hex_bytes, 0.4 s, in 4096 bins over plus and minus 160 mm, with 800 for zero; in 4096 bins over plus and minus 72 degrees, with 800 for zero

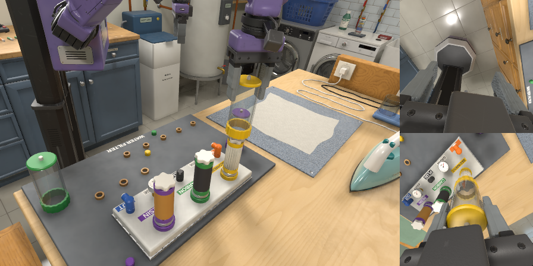R 117 227 496, 0 100 0, 97 0 26, 54. L -61 262 1052, 0 100 0, 22 0 -98, 94. Base. Camera 509, 5 56 83, 100 -8 0

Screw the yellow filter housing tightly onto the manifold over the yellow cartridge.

8128078CA8008008007C3800800800800800800000800800800
